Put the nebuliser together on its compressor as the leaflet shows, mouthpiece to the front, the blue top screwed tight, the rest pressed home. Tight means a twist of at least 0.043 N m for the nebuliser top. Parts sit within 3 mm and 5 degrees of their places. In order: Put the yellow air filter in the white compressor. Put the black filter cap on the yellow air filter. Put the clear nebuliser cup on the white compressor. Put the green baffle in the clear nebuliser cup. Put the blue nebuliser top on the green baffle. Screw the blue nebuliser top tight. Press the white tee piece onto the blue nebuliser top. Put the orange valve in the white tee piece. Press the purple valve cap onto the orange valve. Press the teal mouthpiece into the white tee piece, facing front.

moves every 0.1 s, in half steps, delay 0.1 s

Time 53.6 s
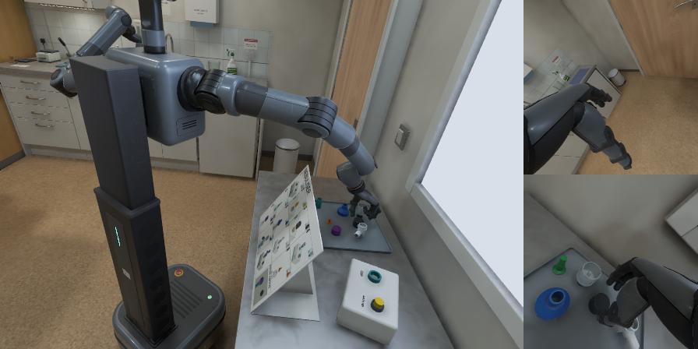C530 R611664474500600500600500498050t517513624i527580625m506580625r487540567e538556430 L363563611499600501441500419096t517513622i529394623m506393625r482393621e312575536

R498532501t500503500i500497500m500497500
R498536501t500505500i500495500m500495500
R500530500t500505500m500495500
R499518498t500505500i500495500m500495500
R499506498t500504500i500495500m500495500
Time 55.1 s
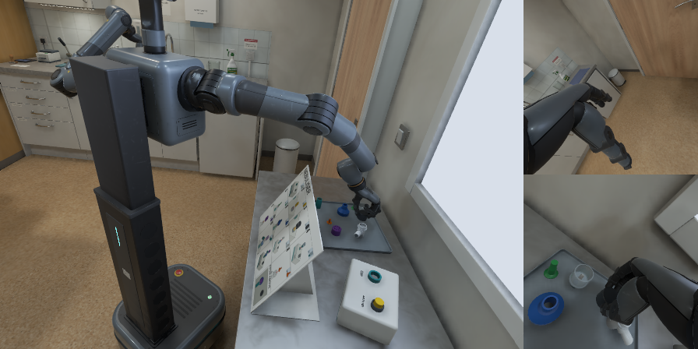C530 R612658471500600500599500487027t516525623i525568624m506569624r487540562e538553429 L363563611499600501441500419096t517513622i529394623m506393625r482393621e312575536

R514426423500532500500
R511442409500532500500m500477490r500500497
R508452402501530502500
R503460398501530502500
R498464397498528501500i498477492r500501499
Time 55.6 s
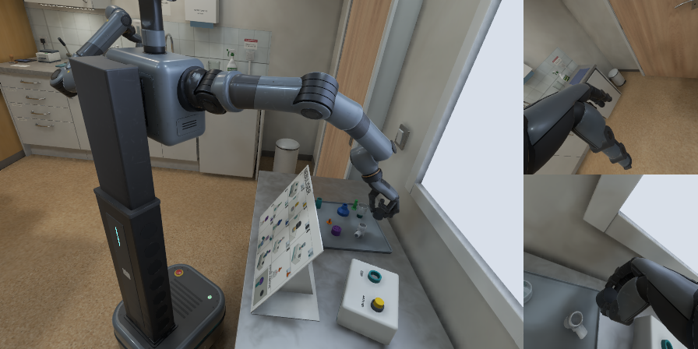C530 R614640448500600500591500459026t516526623i525568624m506569624r487540558e533539419 L364563611499600501441500419096t517513622i529394623m506393625r482393621e312575536

R493466394498528501500
R489468396500530500500
R485470397500530500500r500501499
R480472395500528500500
R475472397500528500500
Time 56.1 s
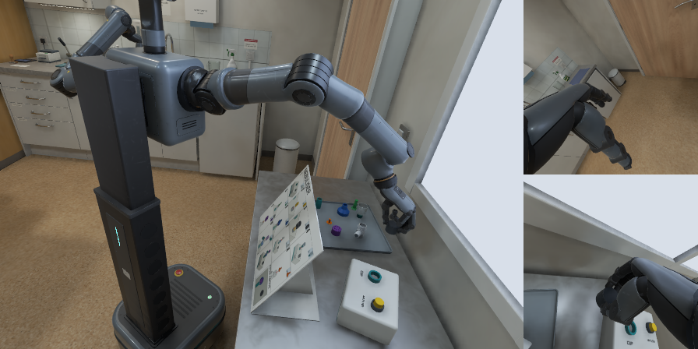C530 R611631419500600500576500435026t516526623i525568624m506569624r487542557e526530412 L363563611499600501441500419096t517513622i529394623m506393625r482393621e312575536

R468472397498530501500
R465474400498530501500
R461478399500530500500
R455482401500528500500
R449490403500530500500e479482488
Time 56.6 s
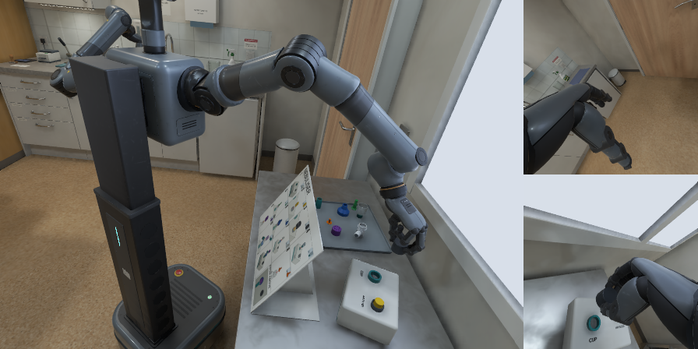C530 R601625390500600500555500416026t516526623i525568624m506569624r487542557e520521409 L363563611499600501441500419096t517513622i529394623m506393625r482393621e312575536

R447506408500532500500e485494488
R446524417498532501500
R457554437498530501500
R471574459500528500500
R485566482500520500500
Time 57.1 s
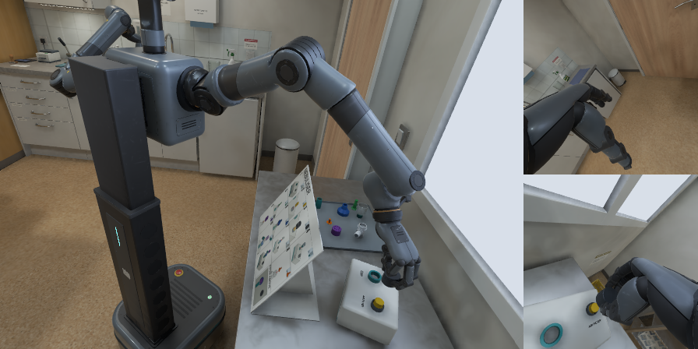C530 R588632369500600500528500404026t516526623i525568624m506569624r487542557e518521408 L363563611500600501441500419096t517513622i529394623m506393625r482393621e312575536

R496544495498510501500
R498522501
R498508501
R498504501
hold
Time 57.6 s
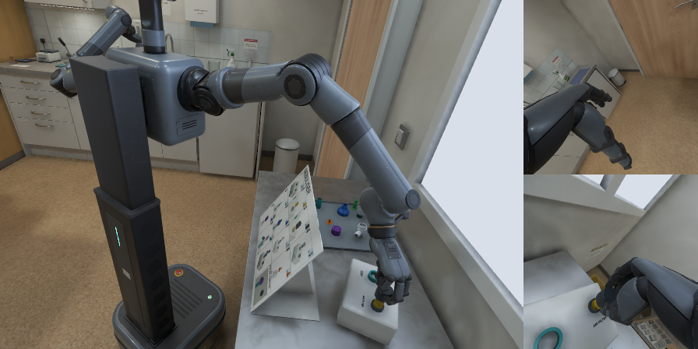C530 R587641367500600499521499402026t516526623i525568624m506569624r487542557e523528409 L363563611500600501441500419096t517513622i529394623m506393625r482393621e312575536

hold
hold
hold
hold
hold
hold
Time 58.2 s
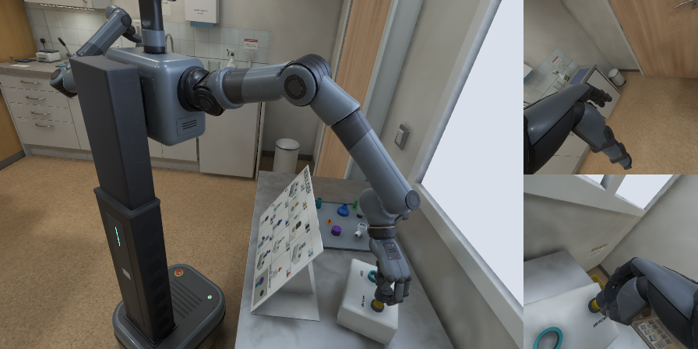C530 R587641367500600499521499402026t516526623i525568624m506569624r487542557e523529409 L363563611499600501441500419096t517513622i529394623m506393625r482393621e312575536

R501508504492500501500
R502518506486500503500
R504524505488500502500
R503526503
R501528502498500501500
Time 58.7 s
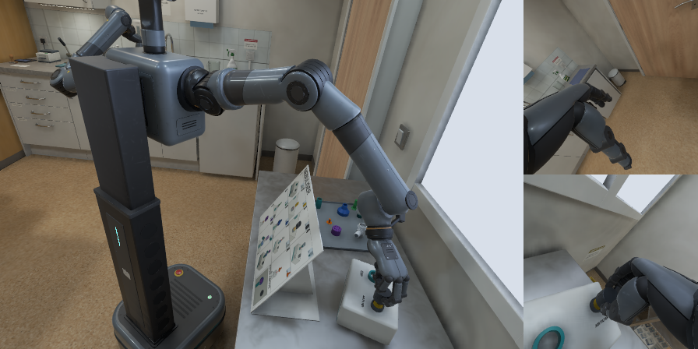C530 R587645368498600492521493403026t516526623i525568624m506569624r487542557e525532410 L363563611499600501441500419096t517513622i529394623m506393625r482393621e312575536

R498530501
R497528499
R500524500
R500518500
hold
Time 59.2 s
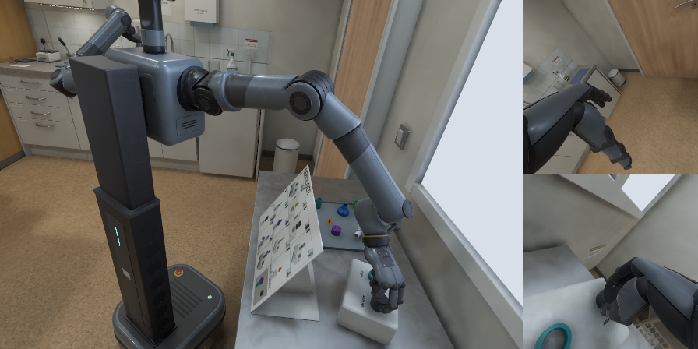C530 R587651368498600491521492403028t516525623i526569624m506569624r487542557e528538411 L363563612500600500441500419096t517513622i529394623m506393625r482393621e312575536

hold
hold
R501518502
R501528502
R501536502t508544480m500476489r500501500
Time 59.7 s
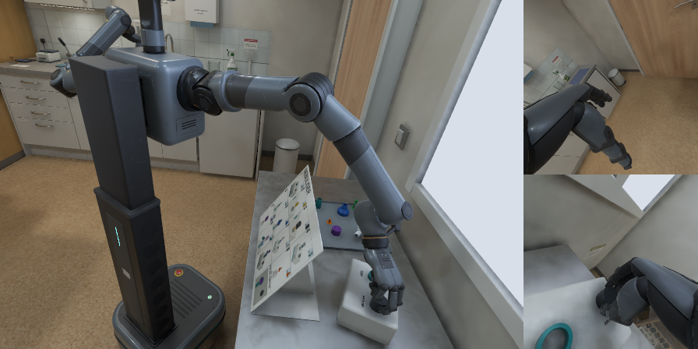C530 R587652368498600491521492403029t516524623i526569624m506569625r487542557e528539411 L363563612500600500441500419096t517513622i529394623m506393625r482393621e312575536

R503542503t507545479m500477489
R503542503
R503538503
R503524503
R503510503
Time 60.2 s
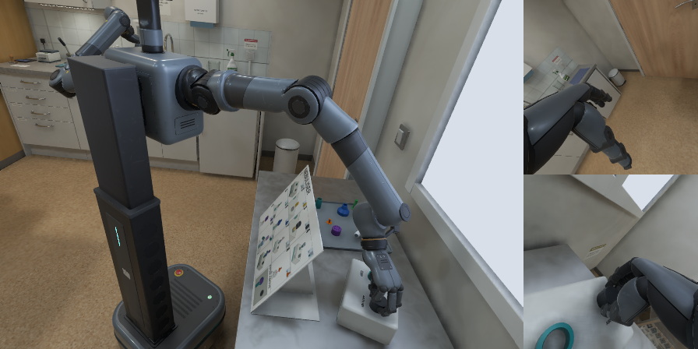C530 R587653368499600491520491403029t515524623i526569624m506570624r486543557e529541411 L362564612500600500441500419096t517513622i529394623m506393625r482393621e312575536

R503498501
R501490502
R501488502
hold
hold
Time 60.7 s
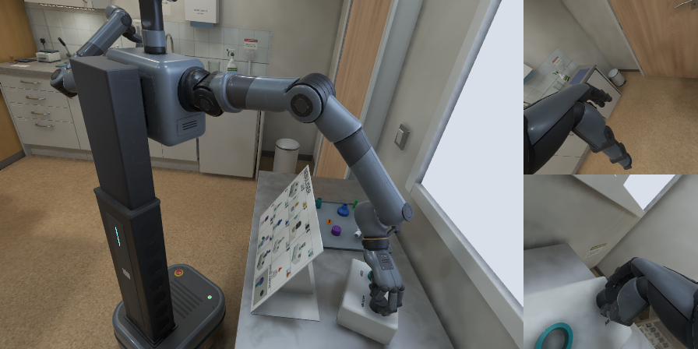C530 R587653368498600492521492403029t515524623i526569624m506570624r486543557e528538411 L364563611499600501441500419096t517513622i529394623m506393625r482393621e312575536

R501490502
hold
hold
R500496500t504527492i499487497m500486496
R500500500t500503500i500499500m500498500
Rt500499500i500501500m500501500
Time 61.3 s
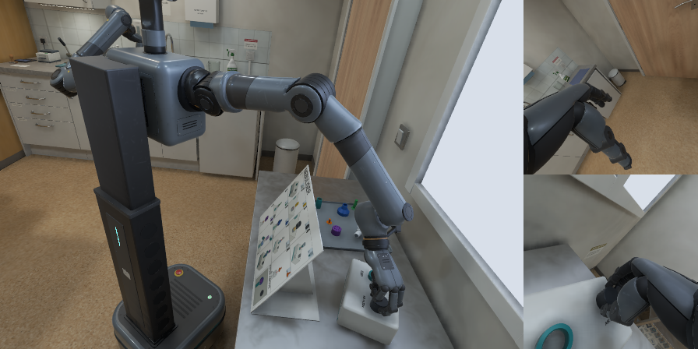C530 R587653368498600492521492403030t515523623i526569625m506570624r486543557e528538411 L364563611499600501441500419096t517513622i529394623m506393625r482393621e312575536

Rt500499500i500502500
Rt500499499m500502499
R499496503t500498499i500502499m500502499
R498478501t501492500i501508500m500508500r500499503
R499462503t502496501i501506500r500499505
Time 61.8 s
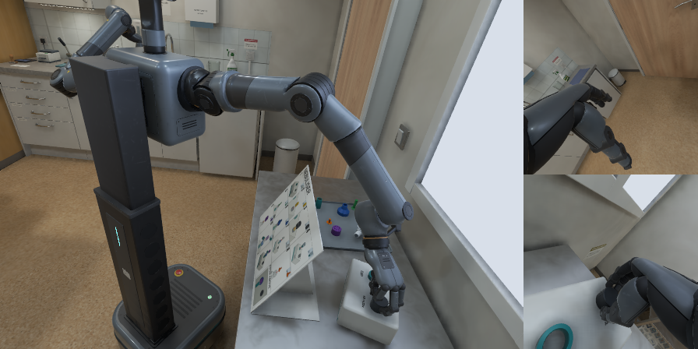C530 R587651368498600491521492403037t514520623i526573624m506574624r486543557e528538411 L364563611499600501441500419096t517513622i529394623m506393625r482393621e312575536

R508460512500490500500t502493501i501509500m500509500r500499505
R520472527501480502500i500504500m500504500r500499505
R534486550503472501500m500501500r500499505
R546496566502468499500r500499504
R552502582502466499500
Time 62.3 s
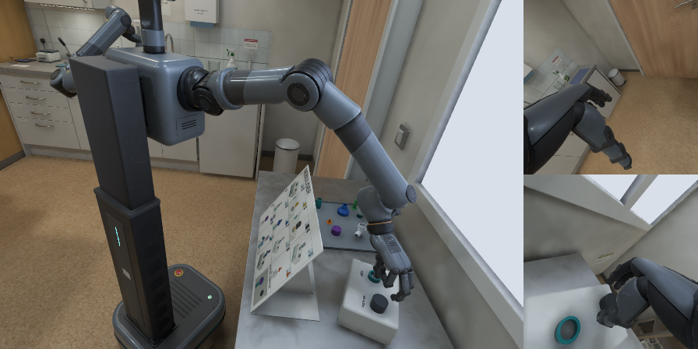C530 R593644376500600492537493407054t517512624i527582625m506582624r487541565e525532410 L363563611499600501441500419096t517513622i529394623m506393625r482393621e312575536

R550506589503464501500
R547506594502464499500
R545506592502466499500
R541508594502466499500
R538508597502464499500
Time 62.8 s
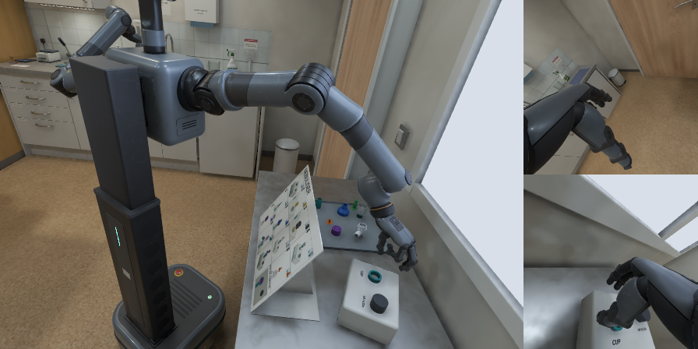C530 R606645401502600494566494425054t517512624i527582625m506582624r487541566e528534412 L363563611499600501441500419096t517513622i529394623m506393625r482393621e312575536

R535508600503464501500
R530506600503466501500
R526506599503466501500
R524506600502466499500e517516524
R523506602502466499500
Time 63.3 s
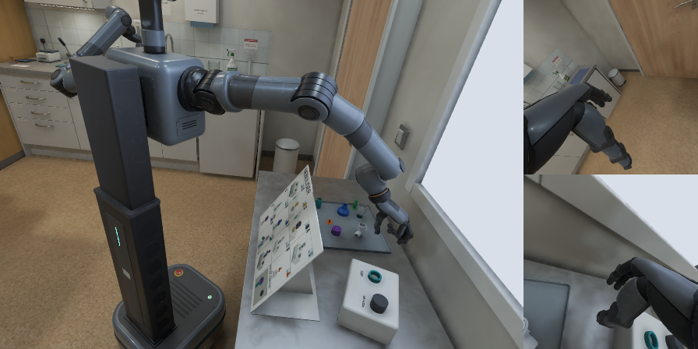C530 R615647428502600497587496451054t517512624i527582625m506582624r487541566e532539416 L363563611499600501441500419096t517513622i529394623m506393625r482393621e312575536

R520506605501466502500
R514508601501466502500
R510506602503466501500
R506506604503464501500
R504506602503464501500
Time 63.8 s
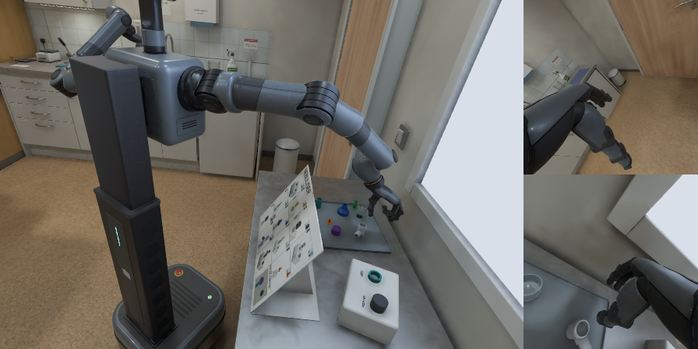C530 R620648457502600498598498482054t517512624i527582625m506582624r487541566e536545424 L363563611499600501441500419096t517513622i529394623m506393625r482393621e312575536

R499508600501466502500
R496510599501466502500
R493514589503466501500
R491516573503470501500
R492518543500478500500
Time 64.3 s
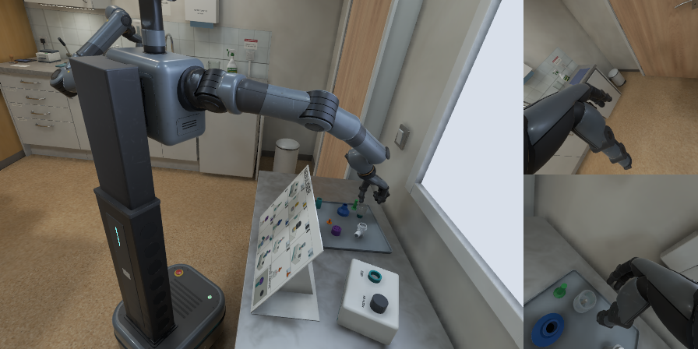C530 R619651484501600500599499515054t517512624i527582625m506582624r487541566e539552432 L363563611499600501441500419096t517513622i529394623m506393625r482393621e312575536

R495520517500486500500
R499514504
R501508502502498499500
hold
R498500501500500500500
